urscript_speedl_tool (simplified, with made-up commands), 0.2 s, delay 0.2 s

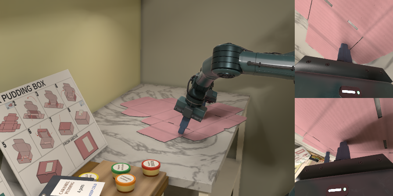R 227 529 1514, -23 82 -52, 86 42 29, 0. L 138 532 1344, -30 94 14, 88 33 -34, 0. Base. Camera 549, 0 29 96, 100 -1 0

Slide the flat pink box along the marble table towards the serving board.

right: speedl(in_tool([-0.074, -0.019, 0.046, 0.00, 0.00, 0.00]), a=5)
right: rq_move(254)
left: speedl(in_tool([-0.083, 0.090, -0.029, 0.00, 0.00, 0.00]), a=5)
left: rq_move(255)
set_base([0.000, 0.000, 0.00])
